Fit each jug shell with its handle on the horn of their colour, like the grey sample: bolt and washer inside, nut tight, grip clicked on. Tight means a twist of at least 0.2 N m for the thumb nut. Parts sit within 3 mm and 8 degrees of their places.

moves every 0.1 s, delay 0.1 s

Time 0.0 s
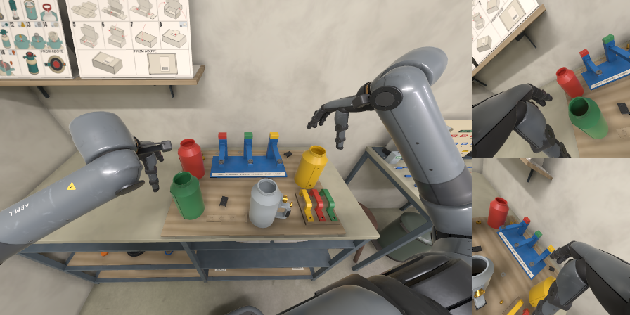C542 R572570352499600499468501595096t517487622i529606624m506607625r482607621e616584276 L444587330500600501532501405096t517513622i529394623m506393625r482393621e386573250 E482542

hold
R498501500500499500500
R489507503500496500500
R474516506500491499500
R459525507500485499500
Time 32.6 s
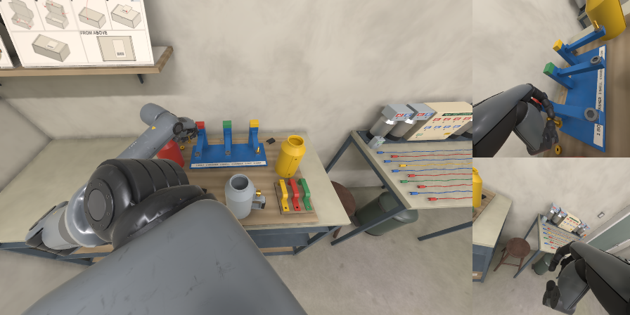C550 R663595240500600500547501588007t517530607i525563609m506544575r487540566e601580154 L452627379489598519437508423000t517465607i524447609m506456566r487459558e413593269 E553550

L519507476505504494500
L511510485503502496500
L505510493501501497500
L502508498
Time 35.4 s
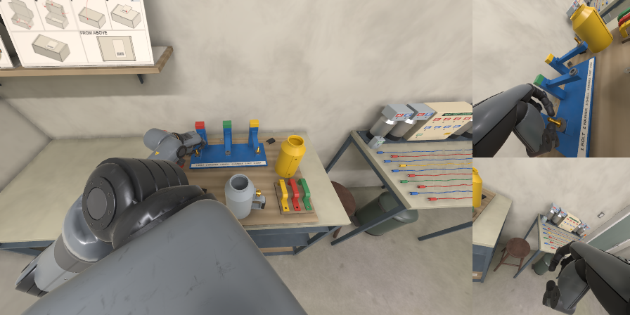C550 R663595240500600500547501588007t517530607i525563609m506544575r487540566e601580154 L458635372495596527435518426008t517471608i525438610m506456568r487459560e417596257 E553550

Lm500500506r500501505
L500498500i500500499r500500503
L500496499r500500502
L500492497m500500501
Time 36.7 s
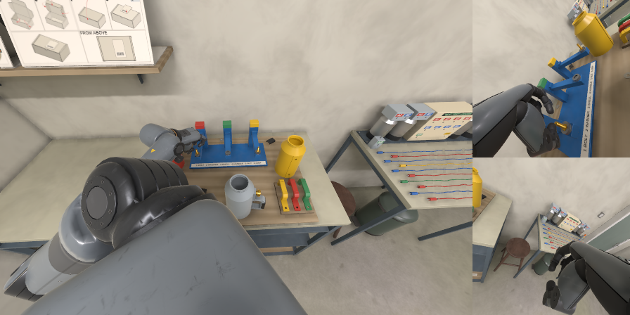C550 R663595240500600500547501588007t517530607i525563609m506544575r487540566e601580154 L459628370495596527435518426008t518471608i525437609m506456575r487460566e416594256 E553550

L500485500
L500479500e502504503
L500473500e505509505
L500471500e501503507
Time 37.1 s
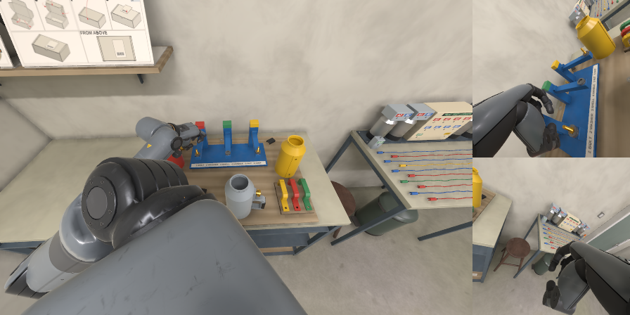C550 R663595240500600500547501588007t517530607i525563609m506544575r487540566e601580154 L459619370496596527435518426008t518471608i525437609m506456575r487460566e416595258 E553550

L500472500
L499476501e490489507
L499483501501500501500e477469504
L500490500500500500500e469449502
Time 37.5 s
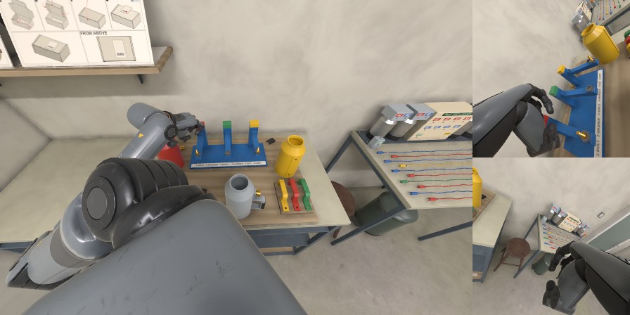C550 R663595240500600500547501588007t517530607i525563609m506544575r487540566e600580154 L458609370495596528435518426008t518471608i525437609m506456575r487460566e411588260 E553550

L501496499e479461501
Le493485500
hold
hold
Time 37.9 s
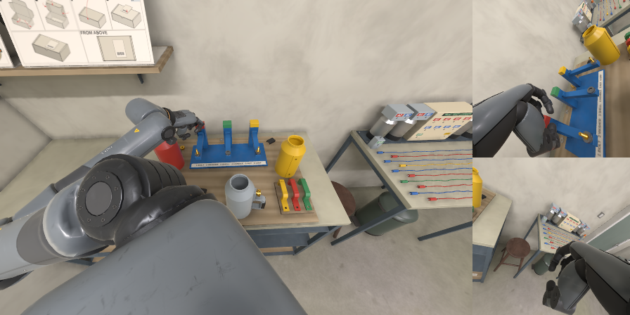C550 R663595240500600500547501588007t517530607i525563609m506544575r487540566e601580154 L458608370495596528435518426008t518471608i525437609m506456575r487460566e405578261 E553550

hold
L503501500
L511502500499502498500
L523504500497504496500e502509513
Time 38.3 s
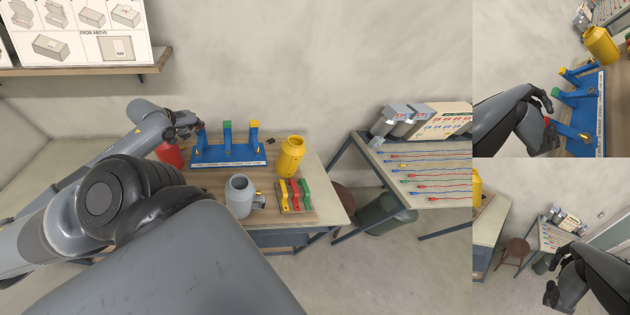C550 R663595240500600500547500588007t517530607i525563609m506544575r487540566e601580154 L461608370497596527434518427008t518471608i525437609m506456575r487460566e406579262 E553550

L535506500495505494500e505515520
L546506499494507493500e507518526
L555505496493509492500e509520532
L563502493492510492500e513522538
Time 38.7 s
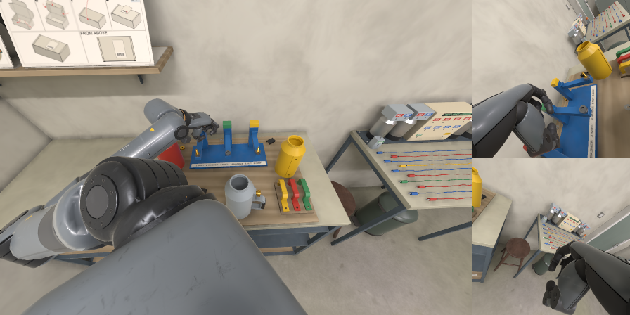C550 R663595240500600500547501588007t517530607i525563609m506544575r487540566e601580154 L480611369509598519429519433008t518471608i525437609m506456575r487460566e408586273 E553550

L569498489492512492500e517521543
L572494485492514493500e521519546
L572490481492515495500e525517549
L570486478493515497500e528512551
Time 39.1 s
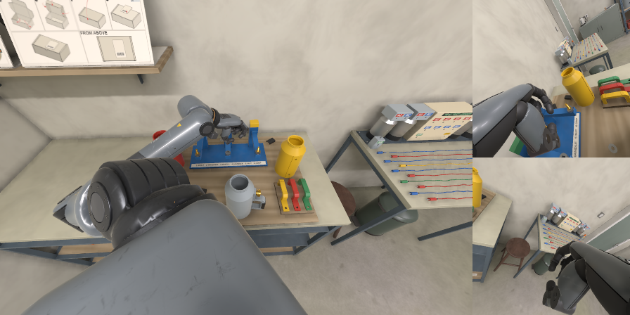C550 R663595240500600500547501588007t517530607i525563609m506544575r487540566e601580154 L511609363520598504418519445008t518471608i525437609m506456575r487460566e417595293 E553550

L565483475495515499500e530507551
L559482473497515501500e532502550
L551481473498514503500e533497547
L543480474499512505500e533492543
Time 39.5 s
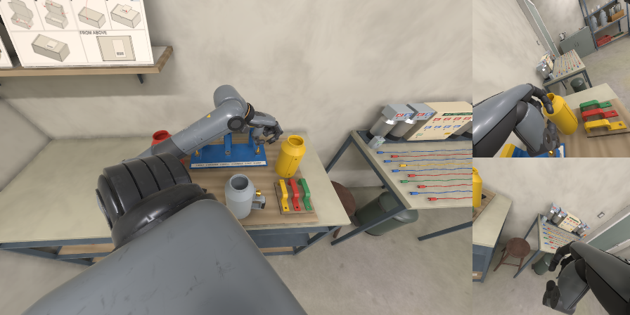C550 R663595240500600500547501588007t517530607i525563609m506544575r487540566e601580154 L537601351518598494408515464008t518471608i525437609m506456575r487460566e431595315 E553550

L535481477501510506500e531488539
L528483480502508506500e528486533
L521485484503506506500
L516486488503504506500
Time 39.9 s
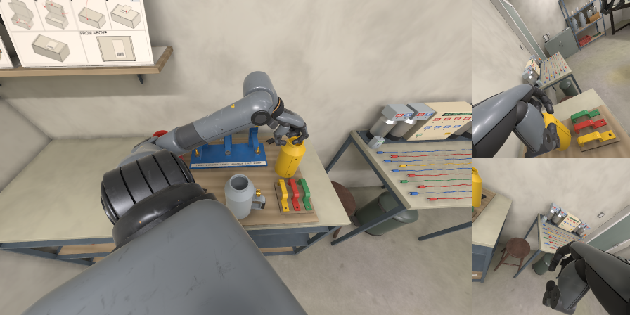C550 R663595240500600500547501588007t517530607i525563609m506544575r487540566e600580154 L550593343507600495403506476008t518471608i525437609m506456575r487460566e443589330 E553550

L511488491503503505500
L508490494503502504500
L505493496502502503500
L502496498501501502500
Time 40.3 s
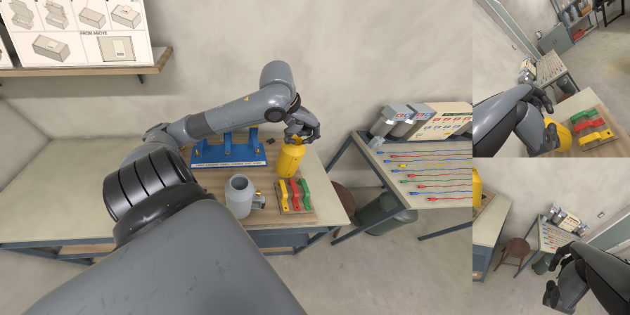C550 R663595240500600500547501588007t517530607i525563609m506544575r487540566e600580154 L553589340500600499402500479008t518471608i525437609m506456575r487460566e449584336 E553550

L501499499
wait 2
L500499500
B500500495
B500500483
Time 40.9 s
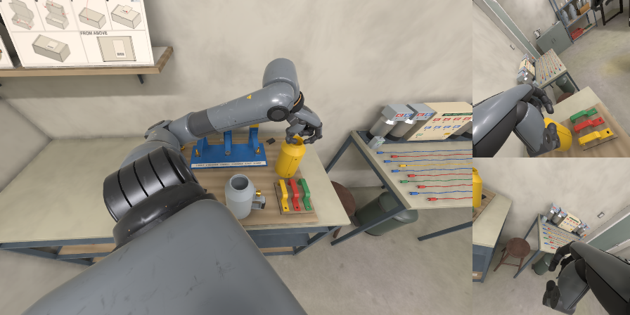C550 R663595240500600500547501588007t517530607i525563609m506544575r487540566e600580154 L554589340500600500402500479008t518471608i525437609m506456575r487460566e450583337 E553550

B500500467
R501500498 B500500451
R501501496 L502500498 B500500440
B500500432
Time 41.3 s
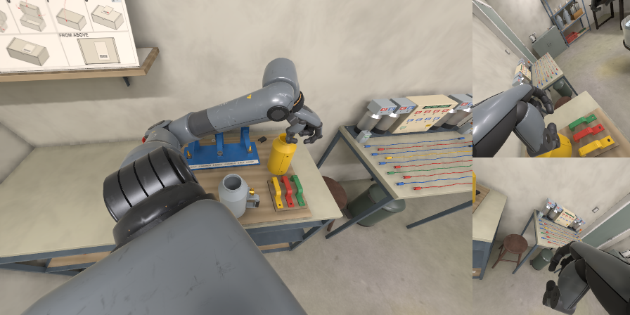C550 R663595240500600499547501588007t517530607i525563609m506544575r487540566e599580151 L554589339500600499402500479008t518471608i525437609m506456575r487460566e453583337 E553550

R500500498 L501499498 B500500428
B500500426
B500500428
B500500433
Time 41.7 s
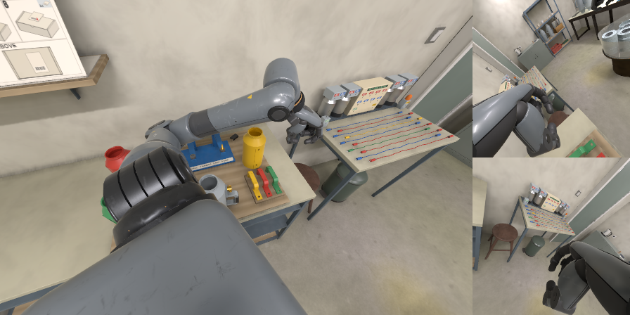C550 R663595240500600500547501588007t517530607i525563609m506544575r487540566e598580151 L554589339500600500402500479008t518471608i525437609m506456575r487460566e453583338 E553550

B500500442
B500500454
R499499502 L499500501 B500500468
L498500502 B500500483
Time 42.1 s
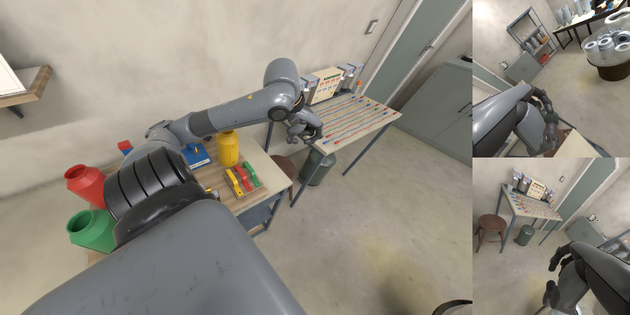C550 R663595240500600500547500588007t517530607i525563609m506544575r487540566e599580153 L554589339500600500402500479008t518471608i525437609m506456575r487460566e451583338 E553550

B504500496
R499500502 L498501502 B514500501
L500501502 B522500502
L504502503500500500500 B522500501
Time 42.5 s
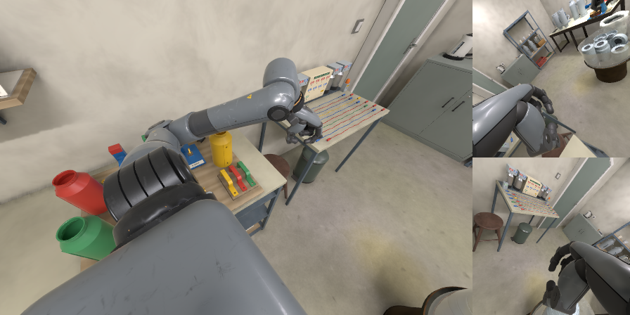C550 R663594240500600500547500588007t517530607i525563609m506544575r487540566e603580156 L554588340500600500402500479008t518471608i525437609m506456575r487460566e453583339 E553550

B511500501
B502500508
B499500522
R492494496 B499500539
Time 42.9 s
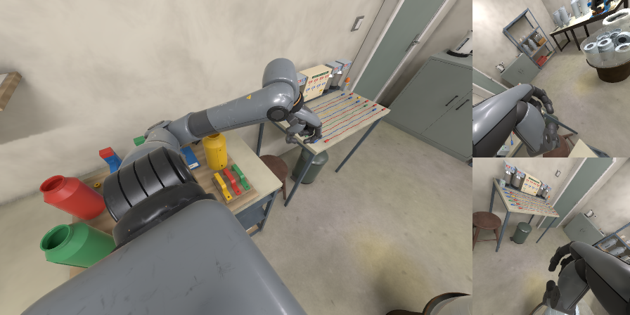C550 R662596240499600499547501588007t517530607i525563609m506544575r487540566e599580155 L553589340499600500402499479008t518471608i525437609m506456575r487460566e447583335 E553550

L496499501 B499500553
R503503507 B500500563
L503503504 B501500570
R500500501 B501500574
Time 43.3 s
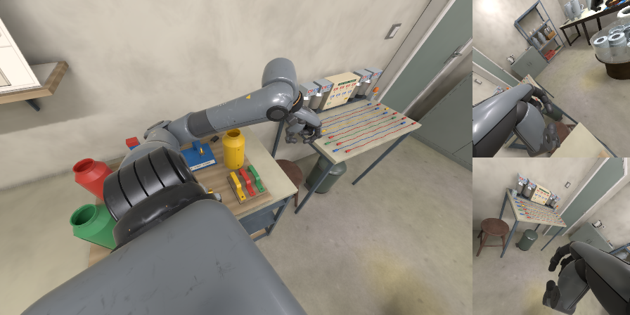C550 R663595241500600500547501588007t517530607i525563609m506544575r487540566e602580157 L553589340500600500402500479008t518471608i525437609m506456575r487460566e446583335 E553550

B500500574
B499500571
B499500565
B500500556
